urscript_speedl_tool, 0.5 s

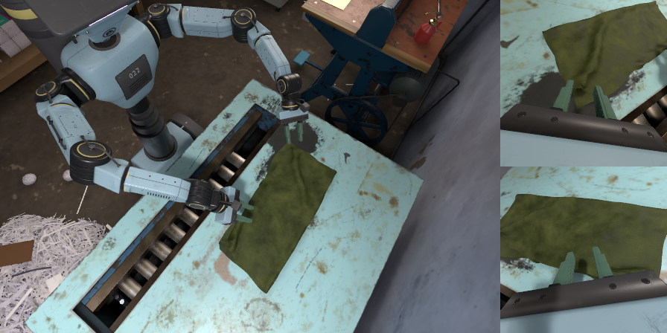R 38 886 214, 72 69 -9, -12 -1 -99, 34. L 216 892 512, 19 71 -68, -96 0 -27, 38. Camera 1803, 4 91 40, 100 -5 0

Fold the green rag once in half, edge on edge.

speedl(in_tool([-0.037, -0.034, 0.082, -0.04, 0.00, 0.05]), a=5) # right
rq_move(176) # right
speedl(in_tool([-0.030, -0.001, 0.057, 0.00, 0.01, 0.00]), a=5) # left
rq_move(174) # left
